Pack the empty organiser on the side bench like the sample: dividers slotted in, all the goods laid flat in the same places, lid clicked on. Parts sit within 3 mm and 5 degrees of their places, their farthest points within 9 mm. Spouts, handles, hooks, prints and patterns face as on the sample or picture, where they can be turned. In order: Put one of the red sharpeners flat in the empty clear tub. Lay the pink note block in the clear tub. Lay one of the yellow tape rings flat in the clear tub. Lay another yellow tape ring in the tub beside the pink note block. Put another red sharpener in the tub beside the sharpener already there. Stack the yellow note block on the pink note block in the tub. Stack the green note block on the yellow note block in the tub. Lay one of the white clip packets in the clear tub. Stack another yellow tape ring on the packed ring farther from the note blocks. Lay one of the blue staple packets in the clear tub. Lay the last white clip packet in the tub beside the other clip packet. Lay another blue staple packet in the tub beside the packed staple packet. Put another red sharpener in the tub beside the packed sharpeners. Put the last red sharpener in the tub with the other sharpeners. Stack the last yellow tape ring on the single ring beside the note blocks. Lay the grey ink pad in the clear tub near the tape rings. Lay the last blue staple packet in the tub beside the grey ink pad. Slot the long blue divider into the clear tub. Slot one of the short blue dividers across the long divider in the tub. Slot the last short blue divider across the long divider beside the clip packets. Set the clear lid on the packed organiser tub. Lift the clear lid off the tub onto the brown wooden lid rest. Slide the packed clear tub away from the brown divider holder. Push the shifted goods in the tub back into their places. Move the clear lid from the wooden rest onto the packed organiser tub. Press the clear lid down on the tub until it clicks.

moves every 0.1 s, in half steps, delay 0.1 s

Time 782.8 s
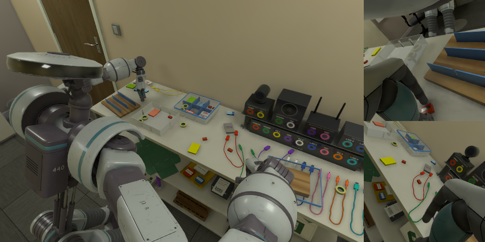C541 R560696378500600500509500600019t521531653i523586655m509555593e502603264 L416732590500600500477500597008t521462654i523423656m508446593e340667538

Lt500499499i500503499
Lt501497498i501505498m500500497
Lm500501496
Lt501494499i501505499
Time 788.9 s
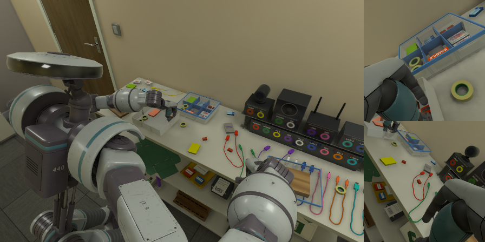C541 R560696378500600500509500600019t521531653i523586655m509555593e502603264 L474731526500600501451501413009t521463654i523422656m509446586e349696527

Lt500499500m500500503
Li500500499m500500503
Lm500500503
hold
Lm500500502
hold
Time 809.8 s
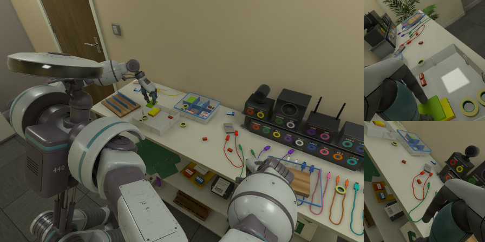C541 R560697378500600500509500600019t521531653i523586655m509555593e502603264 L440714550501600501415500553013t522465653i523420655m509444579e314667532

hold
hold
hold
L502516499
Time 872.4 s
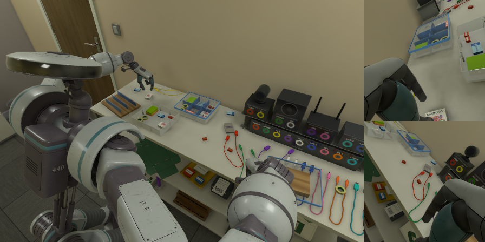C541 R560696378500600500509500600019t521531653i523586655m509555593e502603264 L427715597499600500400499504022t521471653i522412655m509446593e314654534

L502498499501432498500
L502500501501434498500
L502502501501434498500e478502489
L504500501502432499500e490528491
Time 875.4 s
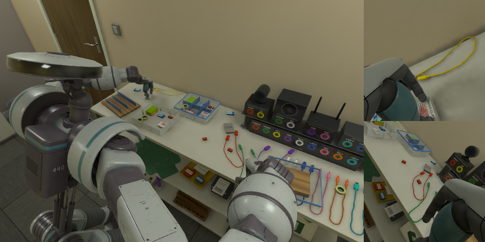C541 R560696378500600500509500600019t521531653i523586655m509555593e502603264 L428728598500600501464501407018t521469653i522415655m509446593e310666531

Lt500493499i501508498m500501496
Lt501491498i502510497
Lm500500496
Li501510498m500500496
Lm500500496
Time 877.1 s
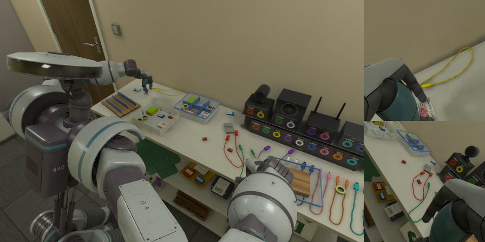C541 R560696378500600500509500600019t521531653i523586655m509555593e502603264 L429714594500600501459501409019t521469653i523416655m509444579e309661531

L521476410500552500500
L525490391498562499500
L527498379498570501500
L528500375498574501500e481490492
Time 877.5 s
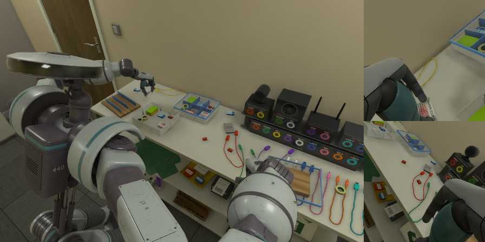C541 R560696378500600500509500600019t521531653i523586655m509555593e502603264 L434710574500600502427501432019t521469653i523416655m509444579e303658529

L529502373498574499500e490490497
L529500373496574499500
L529502373496574501500
L530500375496574499500
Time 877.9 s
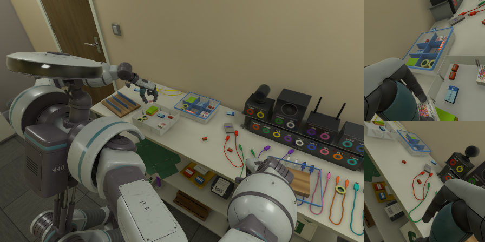C541 R560696378500600500509500600019t521531653i523586655m509555593e502603264 L440710547500600502402500480019t521469653i523416655m509444579e301657528

L530502375496572499500
L530502375498572501500e552518520
L530502375498572501500e564518524
L525506391498560501500e559520520
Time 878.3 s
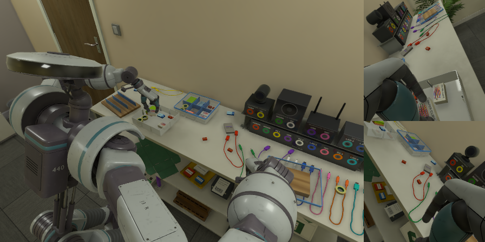C541 R560696378500600500509500600019t521531653i523586655m509555593e502603264 L446710521500600502405500533019t521469653i523416655m509444579e308660531

L520518416498538501500e548522513
L511520449498520501500
L505510478
L502502494498502499500
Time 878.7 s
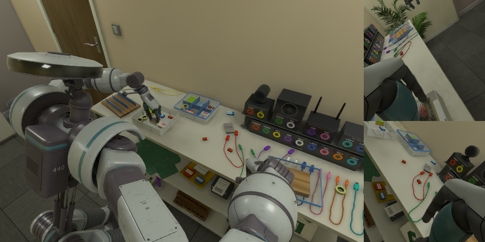C541 R560696378500600500509500600019t521531653i523586655m509555593e502603264 L450713505500600501417499555019t521469653i523416655m509444579e318664534

hold
L500502500498500499500
hold
hold
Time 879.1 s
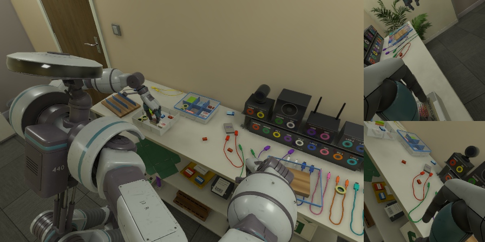C541 R560696378500600500509500600019t521531653i523586655m509555593e502603264 L450713505500600500417500555019t521469653i523416655m509444579e319664534

L500512500
L499528502500502500500
L499542502
L499546502500502500500
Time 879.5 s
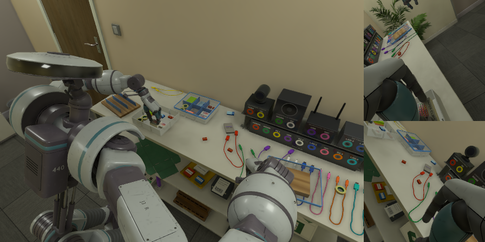C541 R560696378500600500509500600019t521531653i523586655m509555593e502603264 L450717505500600500417500556019t521469653i523416655m509444579e319666534

L500544500
L500536500
L501526498
L500514500
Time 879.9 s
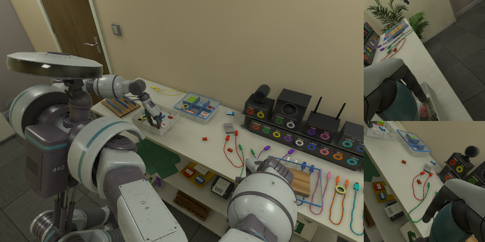C541 R560696378500600500509500600019t521531653i523586655m509555593e502603264 L450726505500600500418500557019t521469653i523416655m509444579e319670532

hold
L500502500
hold
hold
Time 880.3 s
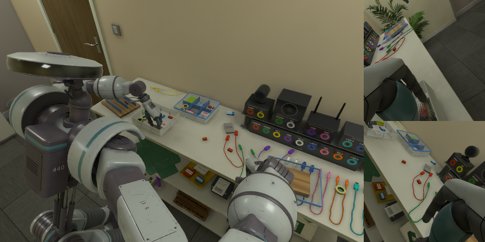C541 R560696378500600500509500600019t521531653i523586655m509555593e502603264 L450727505500600500418500557019t521469653i523416655m509444579e319671532

hold
L498500501
Lt501494499i501506499m500501503
Lt500500499i500500499m500500507
Lt500504500i500496500m499501512
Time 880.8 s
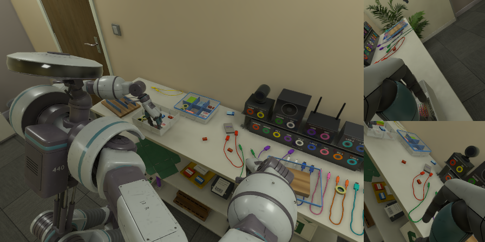C541 R560696378500600500509500600019t521531653i523586655m509555593e502603264 L449727505500600500418500557019t522469653i523416655m509444580e318671532

Li499495500m500502510
Li499495500m500501507
hold
Li500499500
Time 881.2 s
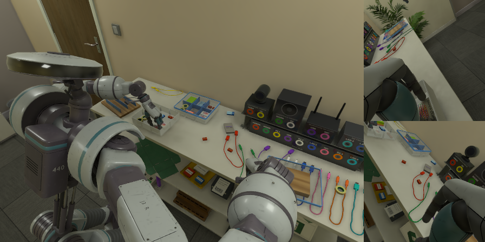C541 R560696378500600500509500600019t521531653i523586655m509555593e502603264 L449727505500600500418500557023t521473653i522411655m509447592e318671532

Li500501500
Li500501500
hold
L499500502499500498500
L493500508493500489500
L486502517484498478500e446500479
L483504520476498468500
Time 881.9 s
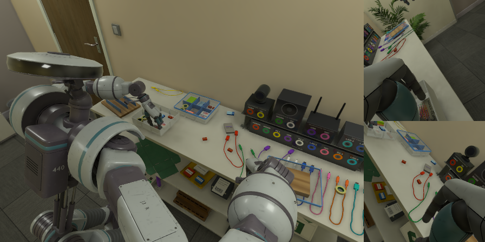C541 R560697378500600500509500600019t521531653i523586655m509555593e502603264 L449727506503600498418504557024t521473653i522410655m509446593e316671531

L485508516474498463500
L493510510479498466500
L501508502484500476500
L507504496491500487500
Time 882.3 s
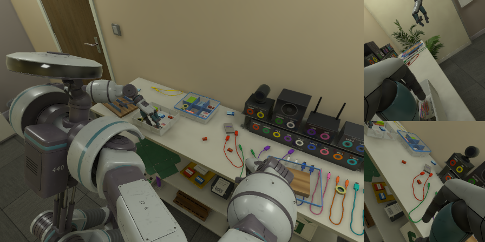C541 R560696378500600500509500600019t521531653i523586655m509555593e502603264 L447728509527595482421533553024t521473653i522410655m509446593e304674524

L513502491
L511500491500500500500
L509500492
L506500495
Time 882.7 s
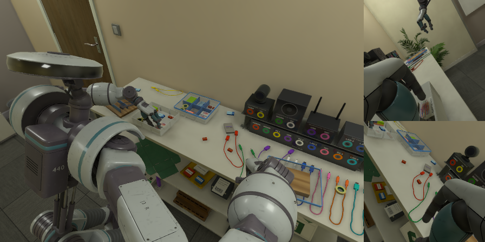C541 R560696378500600500509500600019t521531653i523586655m509555593e502603264 L450729507532592479424539551024t521473653i522410655m509446593e304677523

L505500497
hold
hold
hold
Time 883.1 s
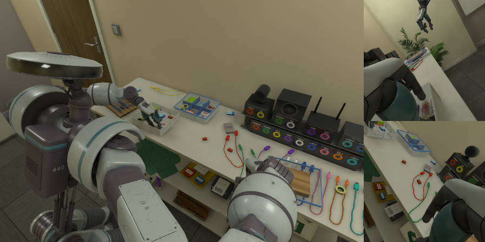C541 R560696378500600500509500600019t521531653i523586655m509555593e502603264 L451729507532592479423539552024t521473653i522410655m509446593e305678523

L498500499
L499500502
L505500510
L511500518
L512500514
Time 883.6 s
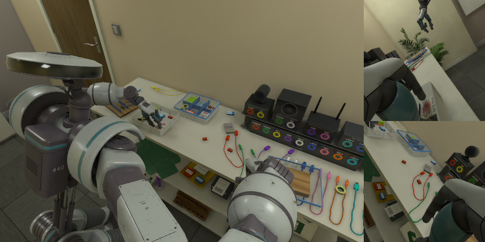C541 R560696378500600500509500600019t521531653i523586655m509555593e502603264 L451728508532592479424539552024t521473653i522410655m509446593e305678523

L509500505
hold
L501500498
hold
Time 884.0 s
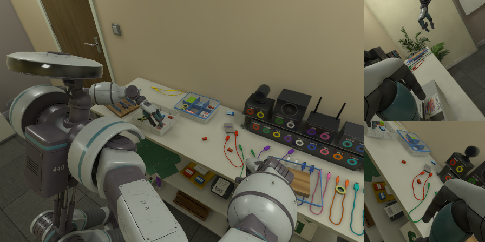C541 R560696378500600500509500600019t521531653i523586655m509555593e502603264 L453728509532592479423539552024t521473653i522410655m509446593e307679524

hold
L502500501
hold
hold
hold
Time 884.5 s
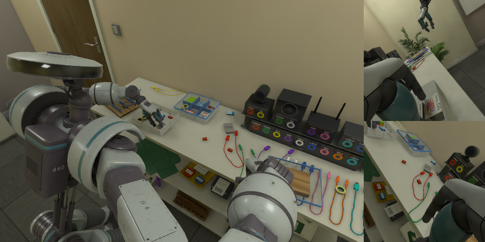C541 R560696378500600500509500600019t521531653i523586655m509555593e502603264 L453729509532592479423539552024t521473653i522410655m509446593e307679524

hold
L501500498
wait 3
L497490503
L494476505501500502500e496478507
L496452505506498508500e499462516
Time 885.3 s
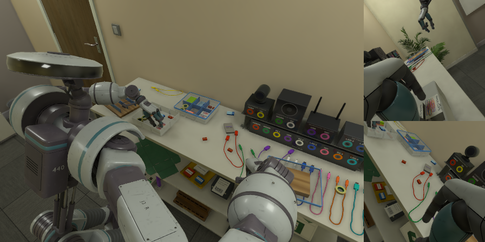C541 R560696378500600500509500600019t521531653i523586655m509555593e502603264 L453727509532592479423538552024t521473653i522410655m509446593e307679524

L497436510507492512500t500499500i500501500e500454519
L493444536507474512500t500495500i501504500e483448509
L488466567506452514500
L481486588504438514500t500499500i500501500
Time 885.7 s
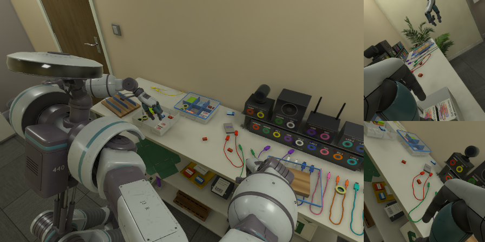C541 R560696378500600500509500600019t521531653i523586655m509555593e502603264 L451716515526596487414529542021t522471653i523413655m509446593e305669527

L481496597505432512500t500497499i500504499m500500499
L483498602503430511500t500499500i500501500m500499500e474494488
L484500608500426513500e488512490
L482502614500422515500t500496500i500504500m500500498e501512498
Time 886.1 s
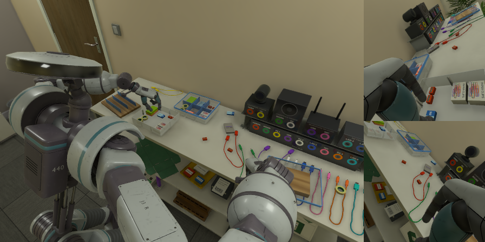C541 R560696378500600500509500600019t521531653i523586655m509555593e502602264 L447715537520598500402519495017t522468653i523415654m509446592e298662525

L481500617500420515500t501492498i501508498m500501496e515510507
L479500617498420514500t499500500i500499500m500500501e527512513
L475500614496418511500t499504501i499497501
L472500611495418509500
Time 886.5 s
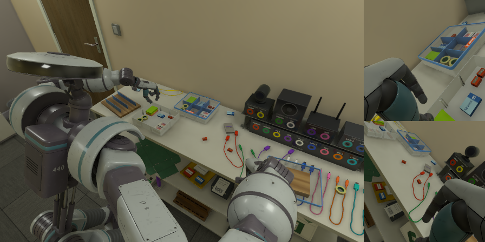C541 R560696378500600500509500600019t521531653i523586655m509555593e502603264 L442714561508600504420509441012t522464652i523418654m509446591e301665526

L468502605495418509500
L463500600496418507500t500501500e549514517
L459502594496418505500e551510518
L454502588497420503500e551510518
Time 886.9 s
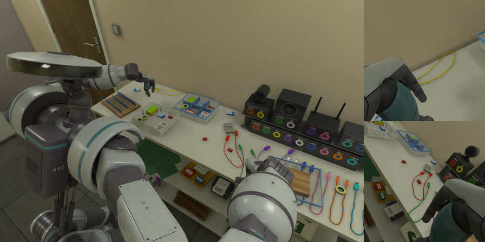C541 R560696378500600500509500600019t521531653i523586655m509555593e502603264 L434714583502600502467502406018t521469653i523415655m509445593e310668530

L450504581497420503500e552512516
L447502578499418504500e551500518
L444500573499418504500e553496518
L441502568501418504500e554504515
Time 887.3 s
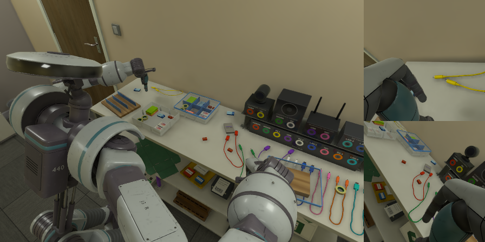C541 R560696378500600500509500600019t521531653i523586655m509555593e502602264 L423714601502600500527500404018t521469653i523415655m509445593e320669533

L440502567501418504500e559508514
L440504567501418504500e563508513
L440504567499418502500e569504513
L445506563499424502500e569496513
